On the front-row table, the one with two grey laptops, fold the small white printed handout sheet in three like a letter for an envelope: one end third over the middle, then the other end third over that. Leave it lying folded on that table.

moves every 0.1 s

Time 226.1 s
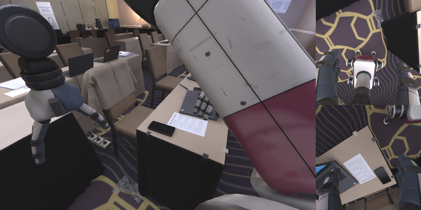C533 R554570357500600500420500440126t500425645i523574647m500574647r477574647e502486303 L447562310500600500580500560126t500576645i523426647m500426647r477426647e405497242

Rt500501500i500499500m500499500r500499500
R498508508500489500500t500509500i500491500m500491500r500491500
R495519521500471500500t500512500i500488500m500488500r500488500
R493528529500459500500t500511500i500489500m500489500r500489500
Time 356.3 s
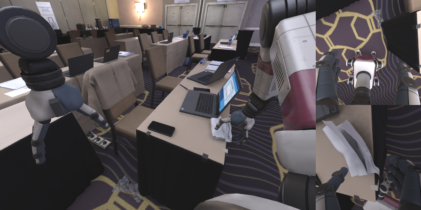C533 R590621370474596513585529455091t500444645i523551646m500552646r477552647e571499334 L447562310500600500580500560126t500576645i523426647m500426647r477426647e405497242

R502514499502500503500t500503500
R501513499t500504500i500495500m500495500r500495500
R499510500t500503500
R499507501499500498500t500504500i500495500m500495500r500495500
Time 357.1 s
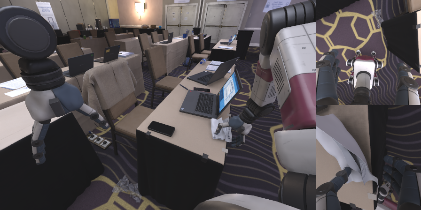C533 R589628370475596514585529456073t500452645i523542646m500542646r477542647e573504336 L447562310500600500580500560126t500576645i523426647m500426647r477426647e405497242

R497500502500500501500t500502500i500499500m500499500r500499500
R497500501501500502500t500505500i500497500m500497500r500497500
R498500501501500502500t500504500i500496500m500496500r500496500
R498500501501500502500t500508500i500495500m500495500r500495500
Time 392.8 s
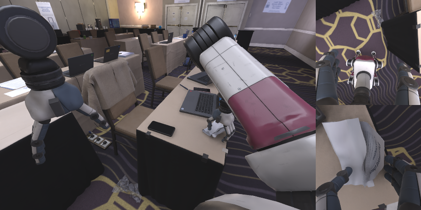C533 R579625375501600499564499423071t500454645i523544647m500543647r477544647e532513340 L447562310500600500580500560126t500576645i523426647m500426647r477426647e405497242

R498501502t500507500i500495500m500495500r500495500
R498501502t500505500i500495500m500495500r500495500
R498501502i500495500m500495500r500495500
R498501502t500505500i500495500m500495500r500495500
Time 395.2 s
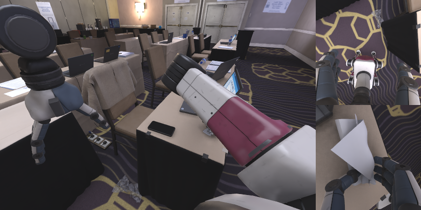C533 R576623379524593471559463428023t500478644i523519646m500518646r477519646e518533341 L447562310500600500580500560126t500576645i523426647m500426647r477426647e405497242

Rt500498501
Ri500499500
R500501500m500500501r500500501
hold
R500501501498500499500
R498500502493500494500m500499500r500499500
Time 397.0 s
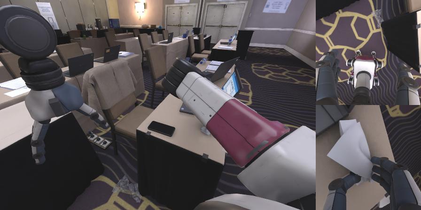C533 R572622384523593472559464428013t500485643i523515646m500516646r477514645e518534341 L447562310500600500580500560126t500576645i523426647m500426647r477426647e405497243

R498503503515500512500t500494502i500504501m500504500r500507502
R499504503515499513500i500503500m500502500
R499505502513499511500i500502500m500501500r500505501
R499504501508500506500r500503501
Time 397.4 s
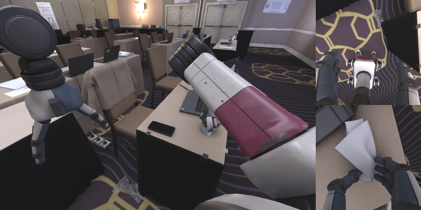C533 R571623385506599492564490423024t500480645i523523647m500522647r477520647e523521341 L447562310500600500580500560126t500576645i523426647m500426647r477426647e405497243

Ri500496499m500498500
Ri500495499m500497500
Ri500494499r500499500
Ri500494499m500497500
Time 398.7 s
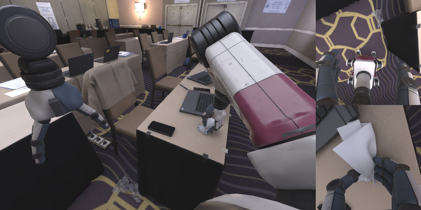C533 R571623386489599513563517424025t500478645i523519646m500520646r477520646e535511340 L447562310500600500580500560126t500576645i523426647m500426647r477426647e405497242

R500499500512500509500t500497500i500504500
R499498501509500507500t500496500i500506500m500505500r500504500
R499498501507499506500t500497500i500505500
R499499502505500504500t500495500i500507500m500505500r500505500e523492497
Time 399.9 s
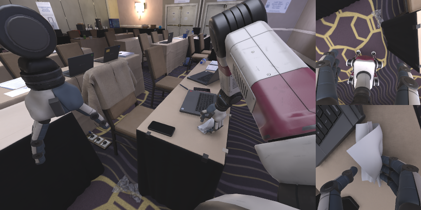C533 R569622389484596522556527421054t500465645i523534646m500536646r477534647e544504339 L447561310500600500580500560126t500576645i523426647m500426647r477426647e405497242

R499503505490506493500m500499500
R499504505487507492500
R500505504486508492500
R500504502489507493500
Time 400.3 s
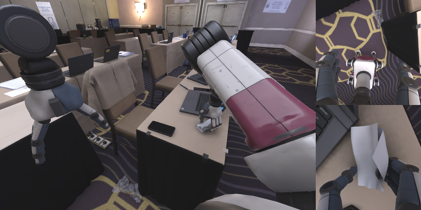C533 R569624390497600505549506413053t500465645i523534646m500535646r477534647e530515341 L447562310500600500580500560126t500576645i523426647m500426647r477426647e405497242

R500503501
R500501500499501499500
R501500500
hold
R500500500
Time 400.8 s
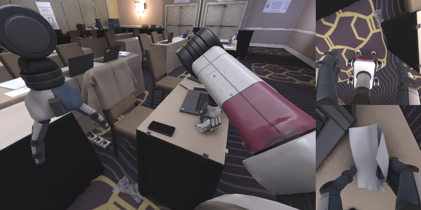C533 R569624390499600502547503412053t500465645i523534646m500535646r477534647e528518341 L447562310500600500580500560126t500576645i523426647m500426647r477426647e405497242

hold
R500500500499500500500
R500498502493499497500
R499496503487497493500
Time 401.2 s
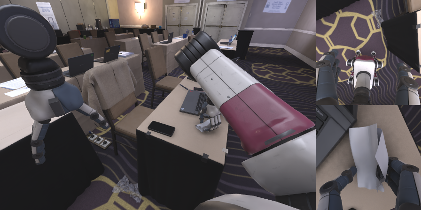C533 R569624390502600496548496413053t500465645i523534646m500535646r477534647e527520341 L447562310500600500580500560126t500576645i523426647m500426647r477426647e405497242

R498495504484496491500
R499495504484497490500
R499495503484498490500
R498495504484498491500t500502500i500497500m500496500r500497500
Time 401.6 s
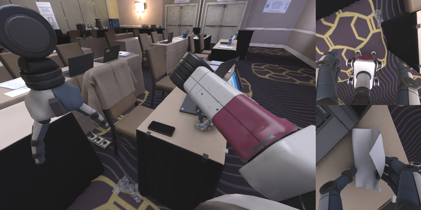C533 R569621391516595473549468419053t500465645i523534646m500535646r477534647e524532343 L447561310500600500580500560126t500576645i523426647m500426647r477426647e405497242

R498497505486498492500t500503499i500499500m500499500r500499500
R498499505488499493500t500503500i500497500m500497500r500497500
R497500504491500494500i500499500m500499500r500499500
R498500504494500496500t500505500i500498500m500497500r500497500
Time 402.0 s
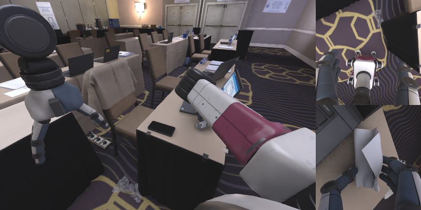C533 R568620393526587458546451426048t500467645i523532646m500533647r477532647e529543345 L447561310500600500580500560126t500576645i523426647m500426647r477426647e405497242

R498501503496500498500t500508499i500496500m500495500r500496500
R498501503497500498500t500509498i500495499m500495499r500495499
R499502502t500508498i500495499m500495499r500495499
R499502502501500501500t500507498i500495499m500495499r500495499
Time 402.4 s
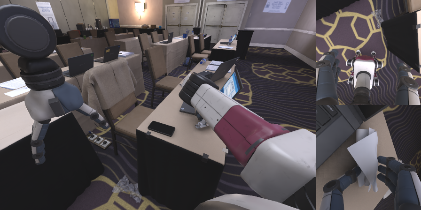C533 R568621394528585455545447428034t500476643i523527645m500528646r477527646e533548346 L447562310500600500580500560126t500576645i523426647m500426647r477426647e405497242

R499502501503500503500t500505499i500496500m500495500r500495500
R499502501505500504500t500504500i500496500
R499502501508500505500t500503500i500497500m500496500r500497500
R500502500511500506500t500504500i500496500m500496500r500497500
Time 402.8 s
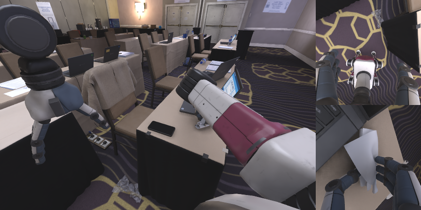C533 R567622394522590463548457423026t500480643i523523645m500523646r477523646e530544345 L447562310500600500580500560126t500576645i523426647m500426647r477426647e405497242

R500502499514500508500r500497500
R501503499515500510500t500503500i500497500m500496500r500496500
R501503498516500510500t500503500i500497500
R502504498515500509500t500503500i500496500m500496500r500497500
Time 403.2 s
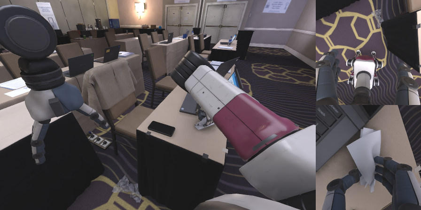C533 R567622394511598482552479417020t500483643i523521645m500521646r477520646e525531343 L447562310500600500580500560126t500576645i523426647m500426647r477426647e405497243

R501504499510500506500t500503500i500496500r500497500e502480497
Ri500496500r500497500e503491500
Rt500503499i500496500m500497499r500497499
Rt500503499i500496500m500497499r500497500
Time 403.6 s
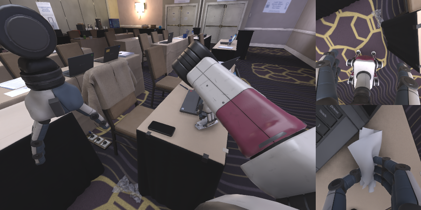C533 R568623394506599490552488416014t500485643i523518645m500517646r477517645e525526342 L447561310500600500580500560126t500576645i523426647m500426647r477426647e405497242

hold
R500502500m500498500
Rt500502500i500498500m500498500r500498500
hold
Rt500500501i500500501
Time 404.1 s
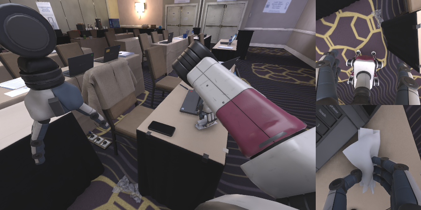C533 R568623394506599490553489416011t500487642i523515645m500516645r477515646e525526342 L447561310500600500580500560126t500576645i523426647m500426647r477426647e405497242

R500502501502500501500t500498501
R500502500507500505500m500500501r500500501
R500502500512500508500t500498501
R499502500513501508500t500497501i500502501m500501501r500502501
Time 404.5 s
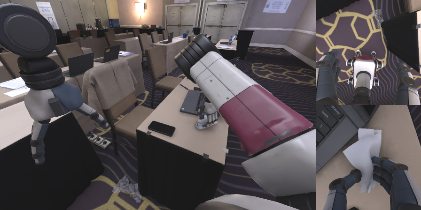C533 R568623394500600500553500415014t500486643i523515646m500517646r477515646e527521342 L447561310500600500580500560126t500576645i523426647m500426647r477426647e405497242

R499502501511502507500t500493501i500505501m500504500r500506500
R499501502509502505500t500491501i500506501m500505500r500507500
R499501503506502504500t500491501i500507501m500505500r500507500
R499501503504502503500t500491501i500508501m500505500r500508501
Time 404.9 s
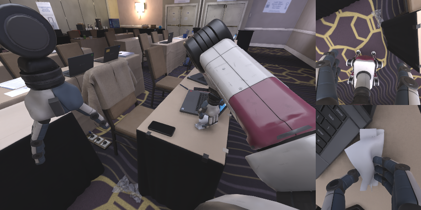C533 R567623395493599513550515415026t500478645i523520646m500522647r477520646e532514341 L447561310500600500580500560126t500576645i523426647m500426647r477426647e405497242

R499501503503501503500i500509501m500506500r500509501
R498501503503500502500i500510501m500506500r500510501
R499501502502500501500t500495500i500511501m500507500r500511501
R499501502501501501500i500510501
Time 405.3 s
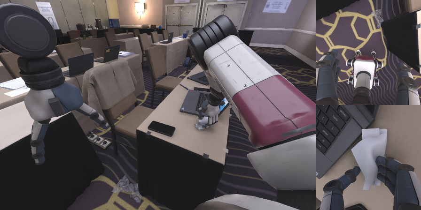C533 R567622396491598517549519415039t500472645i523528647m500529647r477527646e534512340 L447561310500600500580500560126t500576645i523426647m500426647r477426647e405497242

R499501503t500495500i500510500m500505499r500510500
R499501502501500501500m500501500r500509500
R499501502501500501500t500495500i500508500m500502500r500511500
R499501502
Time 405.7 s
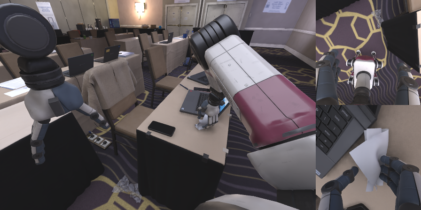C533 R566622397490598518548521415049t500468645i523536646m500533647r477533646e534512341 L447561310500600500580500560126t500576645i523426647m500426647r477426647e405497242

R499501502501500501500i500504500
Ri500502500m500499500
R500501501i500500499m500498500r500506501
R500501501500500500500i500499500m500497500r500505501
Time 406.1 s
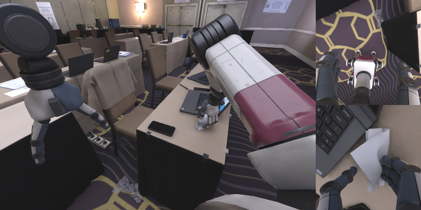C533 R566622397489598519548522415053t500465645i523538646m500535647r477536646e535512341 L447561310500600500580500560126t500576645i523426647m500426647r477426647e405497242

Ri500497500r500504501
Ri500496501
Rm500497500r500503502
Rm500497500
Ri500498500m500497500r500502502
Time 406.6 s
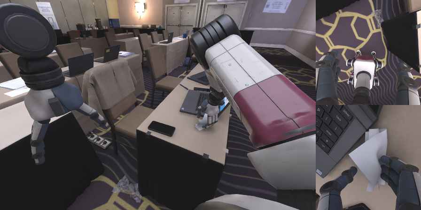C533 R566622397489598519548522415052t500465645i523535647m500534647r477536647e535512341 L447561310500600500580500560126t500576645i523426647m500426647r477426647e405497242

Ri500498500r500502501
Ri500498499m500497499r500502500
Rr500501500
Ri500498500
Rr500501500
R500499501t500498500i500501500m500501500r500503499
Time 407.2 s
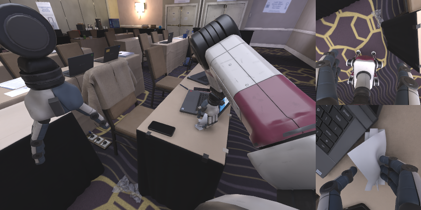C533 R566622397489598519548521415050t500465645i523533647m500533646r477535647e535512341 L447561310500600500580500560126t500576645i523426647m500426647r477426647e405497242

R501495500i500502500
R501490500499499499500t500496500i500504500m500504500r500503499
R501487499498499499500t500497500m500504500r500501500
R500485498497500499500
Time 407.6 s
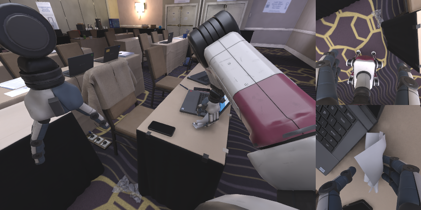C533 R566618397490598517548520415056t500462645i523536647m500536646r477538646e533510339 L447561310500600500580500560126t500576645i523426647m500426647r477426647e405497242

R501483498496500498500r500499500
R500482499495500497500
R501482499495501497500
R501482498494501497500
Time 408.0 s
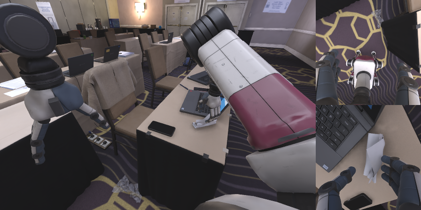C533 R567610396494599510548512413058t500461645i523537647m500537646r477538646e529509338 L447561310500600500580500560126t500576645i523426647m500426647r477426647e405497242

R501481498494500497500
R500484499495500497500
hold
R500499500
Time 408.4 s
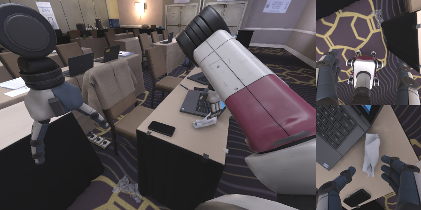C533 R567605395497600505548505413058t500461645i523537647m500537646r477538646e526509337 L447561310500600500580500560126t500576645i523426647m500426647r477426647e405497242

hold
R500500500
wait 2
R502500502502502501500t500501500i500499500
R505501504503504501500t500505499i500498500m500498500r500498500
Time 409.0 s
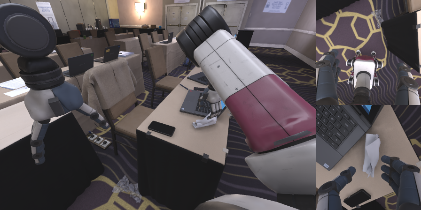C533 R567605395497600506547507412058t500461645i523537647m500537646r477538646e527508337 L447561310500600500580500560126t500576645i523426647m500426647r477426647e405497242

R506501505503506502500t500501500i500499500m500500501r500499500
R506501506504506502500t500504500i500498500m500498500r500498500e510496501
R506501505505507502500i500497500m500497500r500497500
R506501504505507502500t500505500i500495500m500495500r500495500
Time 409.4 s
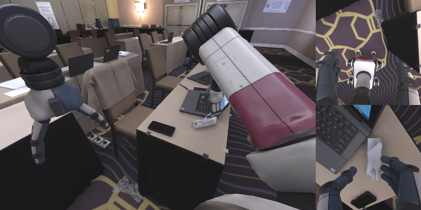C533 R569606398495599511541512409054t500464645i523536647m500536646r477536646e530507337 L447561310500600500580500560126t500576645i523426647m500426647r477426647e405497242

R506502504505506502500t500505500i500495500m500495500r500495500
R505504504505506502500t500505500i500495500m500495500r500495500
R504507502505505502500t500505500i500495500m500495500r500495500
R503510500505503501500t500505500i500495500m500495500r500495500
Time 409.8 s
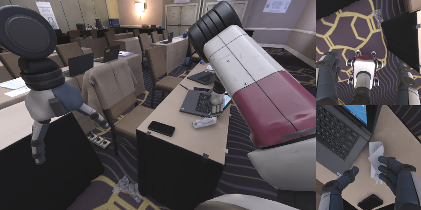C533 R571607400493598518531520407044t500469645i523530647m500530646r477531647e533506338 L447562310500600500580500560126t500576645i523426647m500426647r477426647e405497242

R502512499505501501500t500505500i500495500m500495500r500495500
R502513499505500502500t500505500i500495500m500495500r500495500
R502514498505500502500t500505500i500495500m500495500r500495500
R501515499505501501500t500505500i500495500m500495500r500495500
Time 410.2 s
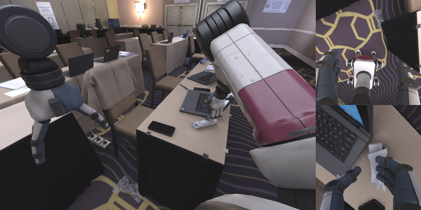C533 R572613399491596526529528409031t500475645i523524647m500524646r477524646e537506338 L447562310500600500580500560126t500576645i523426647m500426647r477426647e405497242

R500516499505500501500t500504500i500495500m500495500r500495500
R500516499505500502500t500505500i500495500m500496500r500496500
R501518498505500502500t500501500i500500501m500501501r500500501
R500518498504500501500t500504499i500499500m500502501r500501501
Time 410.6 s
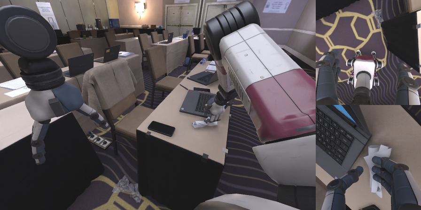C533 R572619399489594533528535411018t500480645i523517646m500515645r477517646e543506339 L447562310500600500580500560126t500576645i523426647m500426647r477426647e405497243

R500512499503500501500t500502500m500502501r500500501
Rt500503499i500499500m500502501r500501501
Rt500505499i500499500m500501501r500501501
Rt500500501i500503501m500504502r500503502
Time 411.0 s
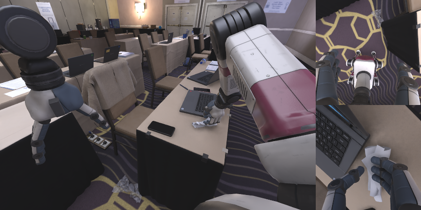C533 R573621399488593536528538412014t500482644i523514645m500513645r477514645e545506340 L447562310500600500580500560126t500576645i523426647m500426647r477426647e405497243

Rt500499501r500504502
Ri500504502m500506503
Rr500505502
Ri500504502m500506502r500505502
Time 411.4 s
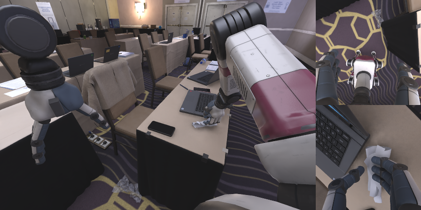C533 R573621399488593536528538412016t500482645i523516646m500515646r477515646e546506340 L447562310500600500580500560126t500576645i523426647m500426647r477426647e405497242

Rr500505502
Rm500506502r500505502
Rr500505502
Rr500505502
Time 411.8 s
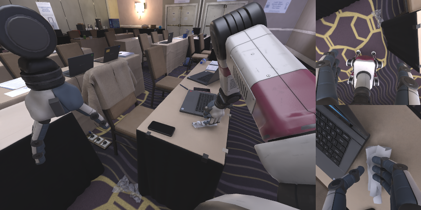C533 R573621399488593536528538412017t500482645i523517647m500516647r477516646e546506340 L447562310500600500580500560126t500576645i523426647m500426647r477426647e405497242

Rm500505501r500505502
Ri500502500r500505502
Rt500501500i500499500m500500499r500501501
R501503497502501500500t500505499i500496499m500497499r500498500
R502504495502503500500t500504500i500495500m500496500r500496500
R502504495500503500500t500503499i500498499m500499500r500499500e505499500
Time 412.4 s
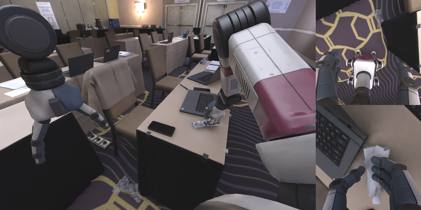C533 R573621398489592538526539412012t500484645i523513646m500513646r477513646e547505339 L447562310500600500580500560126t500576645i523426647m500426647r477426647e405497242

R501504496496503499500t500500501i500500501e494503501
R501503498490503498500t500501500i500501500m500501501r500502501
R501503499485502497500i500502501
R501504500483501496500t500501500m500502502
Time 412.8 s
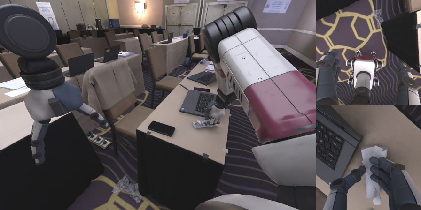C533 R573622397492596527524528407009t500485645i523512646m500511646r477510645e540509341 L447561310500600500580500560126t500576645i523426647m500426647r477426647e405497242

R500505501483501495500t500499500i500504501m500504502r500505502
R501505500484502495500t500498500r500506502
R501505498487502497500t500495500i500507501m500507501r500510502
R502506496494502499500t500495501m500508501r500510503
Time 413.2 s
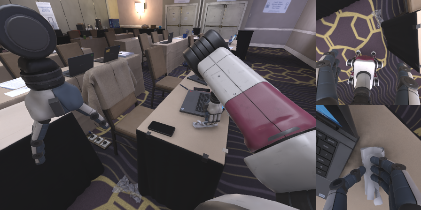C533 R574623397498600506523506403011t500485644i523514646m500513647r477511645e532520343 L447561310500600500580500560126t500576645i523426647m500426647r477426647e405497242

R503505496500502500500t500492501i500509501m500510501r500513503
R502504495502502500500t500496501i500508501m500509501r500514503
R502504496502502500500t500498500i500507501m500509501r500514503
Rm500507500r500513502
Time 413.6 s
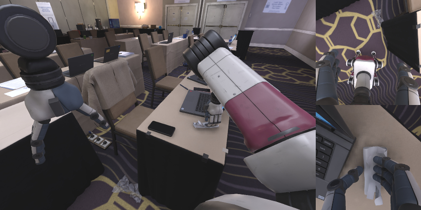C533 R574623396498600508520508402023t500479645i523520647m500519647r477517646e532519343 L447561310500600500580500560126t500576645i523426647m500426647r477426647e405497242

hold
Rr500510502
Ri500502500m500503501
Rm500502501
Ri500501500m500501501r500507502
R501503498
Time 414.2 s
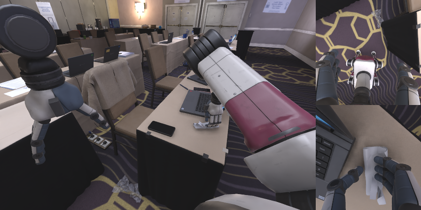C533 R574623396498600508520508402025t500479645i523521646m500521646r477521646e532519343 L447561310500600500580500560126t500576645i523426647m500426647r477426647e405497242

R501500498501500500500i500500501m500500501r500506503
R502496497503501500500t500502500i500501501r500506502
R502492497505503500500i500501500m500499500r500501500
R502489497506504501500t500506498i500498499m500497498r500496498
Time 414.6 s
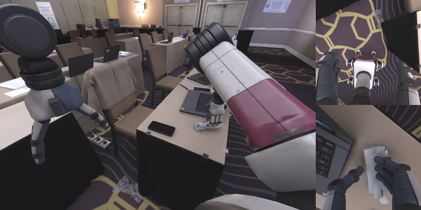C533 R575622395497599512518512402024t500480645i523521647m500522647r477524648e533516341 L447561310500600500580500560126t500576645i523426647m500426647r477426647e405497242

R503489495507505501500t500501500i500496500m500495499r500494499
R504491494507506501500t500502499i500498499m500498499r500497499
R504491494508507500500t500499500i500500501m500501500r500500501
R503491494508507500500i500499500m500501500r500501500e509477491
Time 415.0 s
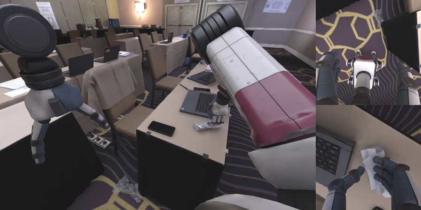C533 R576617393498597523509523403018t500483644i523519646m500519646r477519646e534508339 L447561310500600500580500560126t500576645i523426647m500426647r477426647e405497242

R502493496506505500500t500503499i500498500m500499500r500499500e509484494
Rt500506499i500496499m500497500r500496499
Rt500508498i500496499m500496500r500496499
R500501500t500499501i500498500r500497500
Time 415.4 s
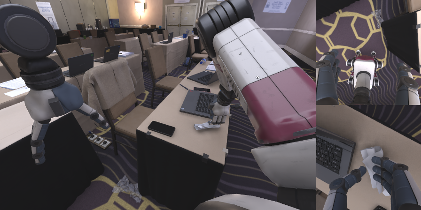C533 R577615392499596528505528404012t500487643i523516646m500516646r477517646e537503337 L447561310500600500580500560126t500576645i523426647m500426647r477426647e405497242

Rt500499501m500500501r500499500
R501499500498500500500t500497502i500498501m500498501r500498501
R502498499491500500500t500501500i500499500m500499500r500500501
R503498499484499500500t500499501m500499500
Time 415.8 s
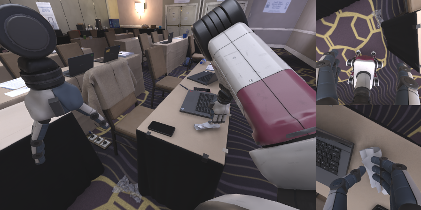C533 R577615391498598520505520402012t500485644i523514647m500515647r477516647e534505338 L447561310500600500580500560126t500576645i523426647m500426647r477426647e405497242

R503499498482498499500i500499500m500499500r500498500
R504502497483499499500m500499500
R504507497488499499500
R503510498493499499500
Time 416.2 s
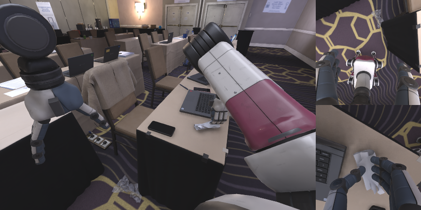C533 R579616390500600500507500400012t500485645i523514647m500514647r477514647e532516341 L447561310500600500580500560126t500576645i523426647m500426647r477426647e405497242

R501512500497500500500
R500512500
R500512500502500500500
R500511499506500500500
